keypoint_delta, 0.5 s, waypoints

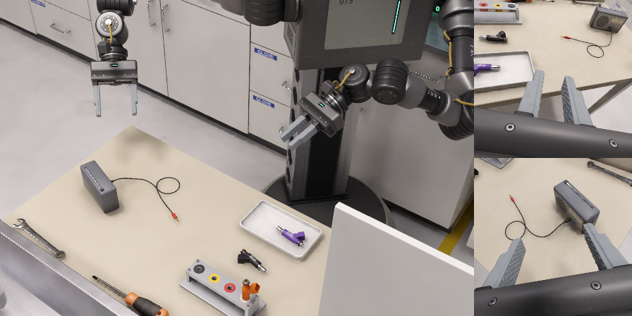R -288 945 1208, 9 61 -79, -99 -6 -16, 74. L 127 959 1117, -76 45 -47, -52 2 85, 24. Camera 1103, 0 67 74, 100 0 0

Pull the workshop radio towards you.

R493522488491490486489502505 L441519482516525498520527501
